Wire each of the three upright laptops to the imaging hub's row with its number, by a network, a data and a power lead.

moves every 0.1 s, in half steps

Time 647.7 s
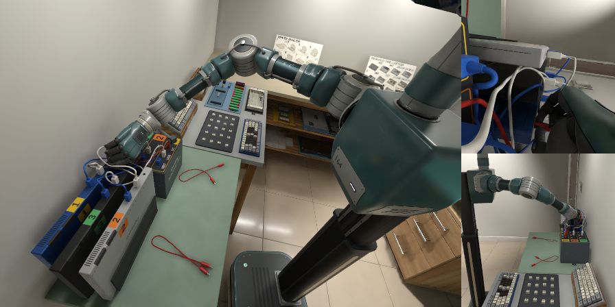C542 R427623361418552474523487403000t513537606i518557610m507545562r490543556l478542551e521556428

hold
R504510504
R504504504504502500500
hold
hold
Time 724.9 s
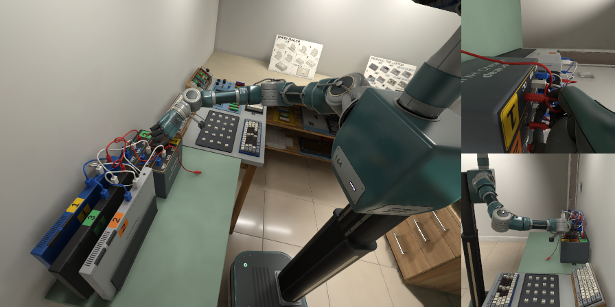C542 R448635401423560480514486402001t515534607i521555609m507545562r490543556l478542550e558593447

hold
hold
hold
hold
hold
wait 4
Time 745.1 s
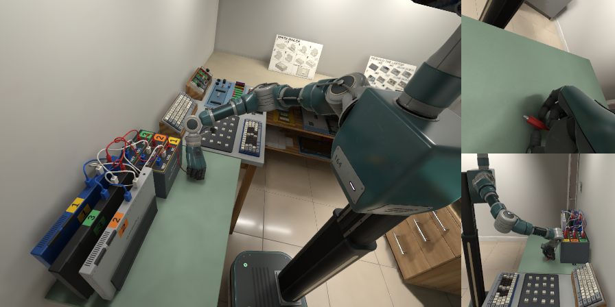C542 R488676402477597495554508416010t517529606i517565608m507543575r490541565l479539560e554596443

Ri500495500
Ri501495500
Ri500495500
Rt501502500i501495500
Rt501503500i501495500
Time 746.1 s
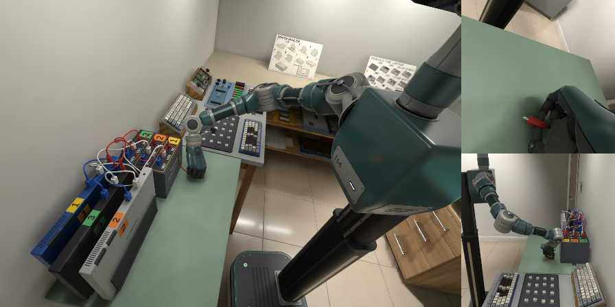C542 R488676402477597495554508416000t518535605i520556607m507543572r490541563l479539558e554596443

R504486502t501510496i501491496m500500497r500500497l501500497
R508478501t501509496i500491495m500500497r500500497
R510468501m500500497l500500498
R512452499498500500500t501507497i501492496m500500497r500500497l500500498
R514436497494500500500t501504499i501495498m500500497l500500498
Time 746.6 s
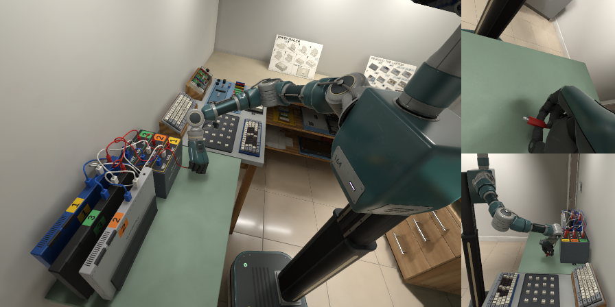C542 R490667403477597494554507416000t517535605i519555607m507544567r490541559l479539554e557592446

R516422495490502503500t501503499i501496498m500500497r500501497l500501498
R516412495488502503500i501495498m500500497l500501498
R511402493486502505500t501504498m500501498
R503398492487502507500t501506497i501494497m500501498r499501499l500501499
R493398491487504509500i501493496m500501499e520456522
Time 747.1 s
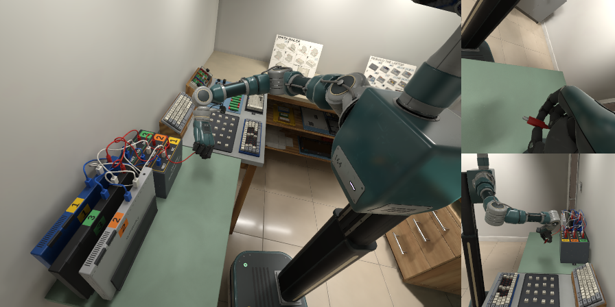C542 R492643401472595484552501415000t518535606i519556608m507544563r490542557l478541552e564582454

R485398489485508515500t501508496i502492495r500501499l500501499
R475400484486512521500t501509496i502491495r500501499
R468402481486514525500
R460406475486514529500t501509496i501491495
R455410470486514529500
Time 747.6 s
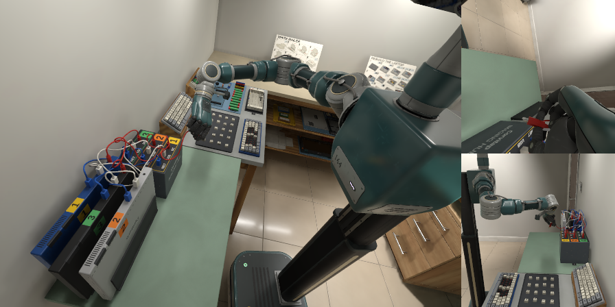C542 R483617396451584477542500409000t517535606i520555607m507545563r490543556l478541551e568573458

R453414462488514529500
R450418456488512529500
R450426448488510529500e477504492
R451434444488510527500
R453446438490508525500
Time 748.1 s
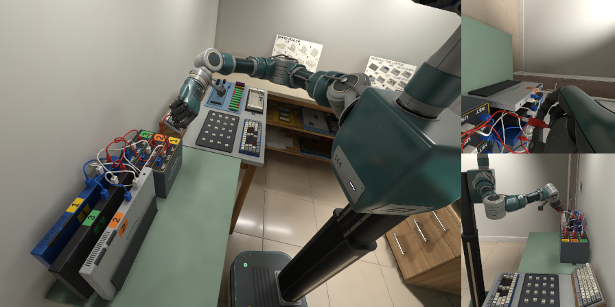C542 R469597384430567475533500406000t517535605i520555607m507545563r490543556l478541551e564573456

R459458439494508523500
R477476460495506514500
R495490482
hold
hold
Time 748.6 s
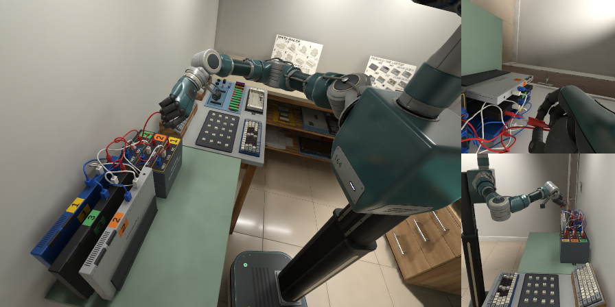C542 R464593377424560476530499405000t517535605i520555607m507545563r490543556l478541551e559576453

hold
hold
R487504469500502506500t503510495i501490495
R473508442499506512500t503511495
R468512428497508514500t503512495i500489494
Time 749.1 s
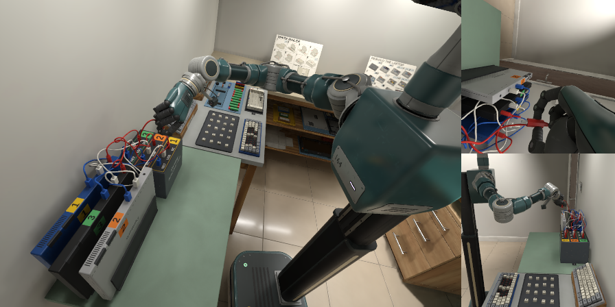C542 R459594370420556478527500404000t517536605i524554608m507545563r490543556l478541551e555579451

R470516432497508514500i497489493
R475524440497506512500
R480532445497504512500
R484542455495504510500t502509496i501490495l500501500
R489552461493502509500t502506498i500494497e494532480
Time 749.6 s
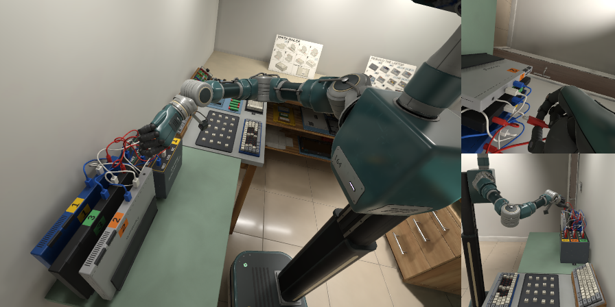C542 R452602356414547480522499403000t518536606i519555608m507545563r490543556l478542551e547588443

R496554470493502509500t501504498i500495497
R498552478
R501542484498500504500
R501532488
R502522494
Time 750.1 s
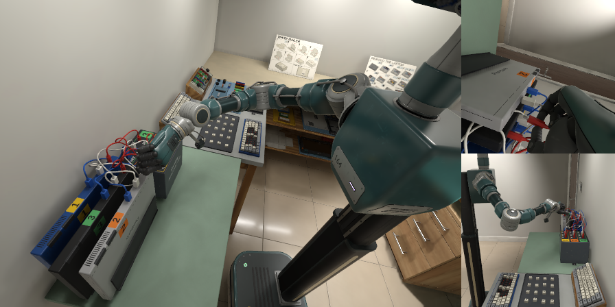C542 R451614352412542479522497403000t518535606i519555608m507545563r490543556l478542551e548594440

R502514498
R504506500
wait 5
R502498496
hold
hold
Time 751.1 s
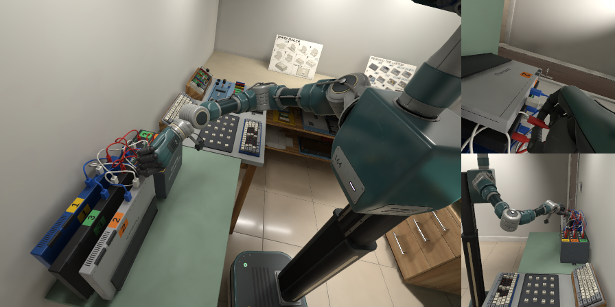C542 R451615352412542479522497403000t518535606i519555608m507545563r490543556l478542551e548595439

R504498498
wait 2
R500502498
R498508498
R498510498
R502508498
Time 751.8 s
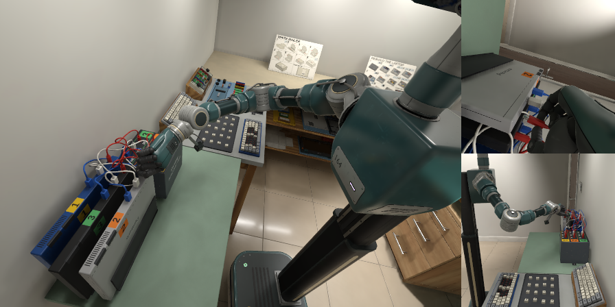C542 R451616352412542479522497403000t518535606i519555608m507545563r490543556l478542551e548596439

R504504496
R504504496
R502504496
R502504498
R504504498
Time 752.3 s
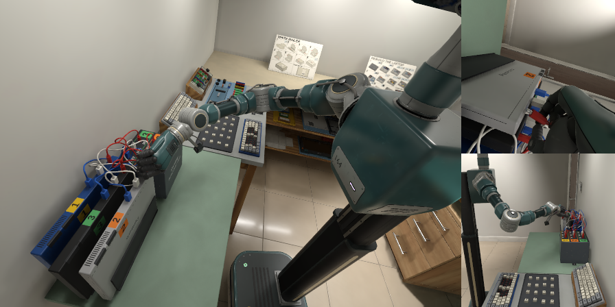C542 R450618352412542479522497403000t519538604i519551606m507545563r490543556l478542551e548596439

R504504498t499504499i500497499
Rt499499502i500501502m499499511r500497511l501497509
Rt499502502i500498501
Rt499503502r500499508
Rt499504501i500496500
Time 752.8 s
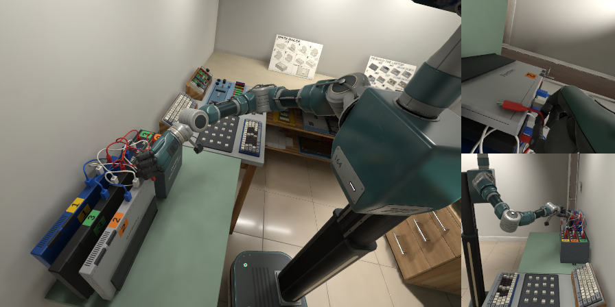C542 R451619352412542479522497403000t518539606i519551607m506543573r490540565l478539559e548597439

Rt500505500i501496499
Rt500505500
Rt501506499
Rt501502498i500498498
Rt502507495i501493495m500500499r500500499l500500499
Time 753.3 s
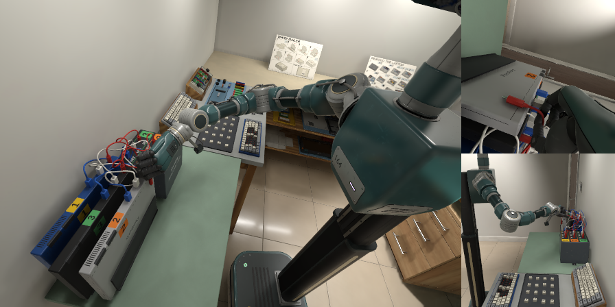C542 R451619352412542479522497403000t517542608i520551609m506544574r490540566l478539560e548597439

Rt502511492i502489492m501500497r500500497l501500497
Rt502514491i502487491
Rm500500497r500500497l501501497
Rt503513492m500500497r500500497l501500498
Rm500500497l500500498
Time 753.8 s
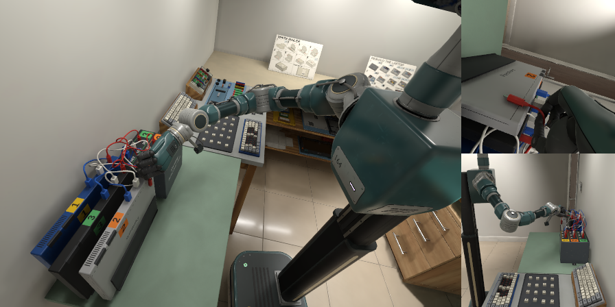C542 R451619352412542479522497403000t516542607i519551608m506544570r490540562l479540556e548597439

Rm500500497r500500497l500500498
Rm500500497l500500498
Rm500500497r500501497l500501498
Rm500500497l500501498
Rr500501498l500501498
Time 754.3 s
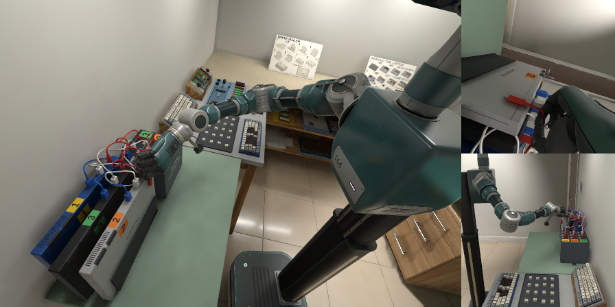C542 R451619352412542479522497403000t516542607i519551608m507544565r490541558l479541553e548597439

Rm500501498r500501498
R504498498l500501499
R508496495502500500500r499501499
R513494493r499502499
R523492492504498498500
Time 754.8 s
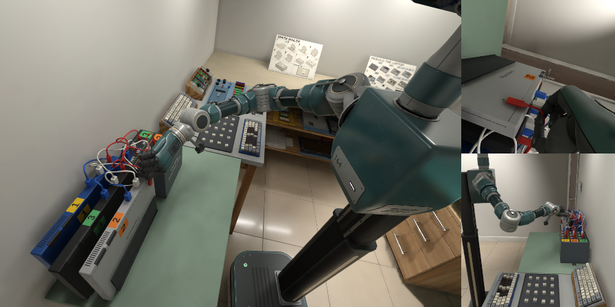C542 R452618352412543479522498403000t516542607i519551608m507545563r490543556l478542551e549596439

R531490491504500496500
R537486491504500496500
R542486493504502496500
R544486494504502496500
R546486498504502494500
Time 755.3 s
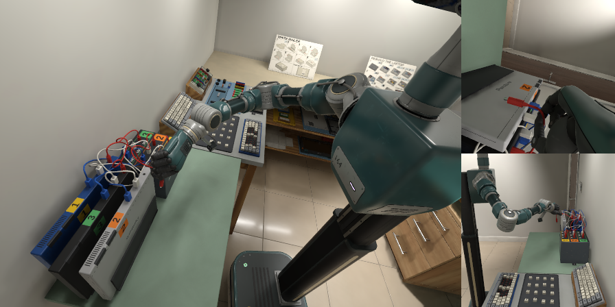C542 R462615351414547481521501402000t516542607i519551608m507545563r490543556l478542551e552594442

R545484504502504494500
R543486511503506492500
R541486517503508490500
R542490521503510488500
R538490525503512486500
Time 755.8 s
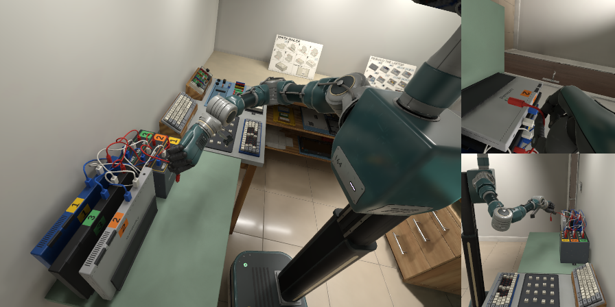C542 R473612356417555489514501401000t516542607i519551608m507545563r490543556l478542551e558591447

R536492527503514486500
R533494531501516484500
R533498533501518484500
R529500536501518482500
R527502534501516482500
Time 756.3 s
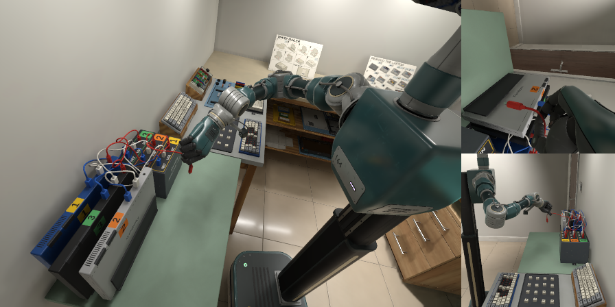C542 R481612365426567501499500400000t516542607i519551608m507545563r490543556l478542551e564585452

R525506534499518482500
R523510534498520480500
R521514534496520480500
R519518533496522478500
R517522531496524478500
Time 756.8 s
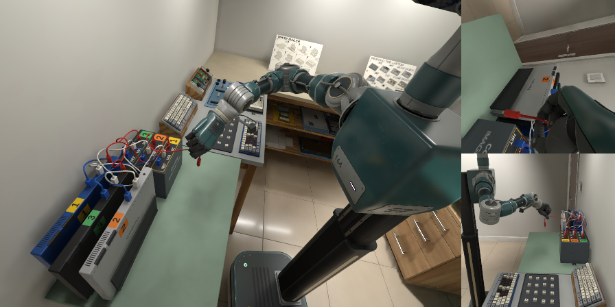C542 R487616375440580511481499402000t516542607i519551608m507545563r490543556l478542551e570579456

R514526529496524478500
R512532527494524476500
R510536525494524476500
R508542521494524478500
R505548518494524480500
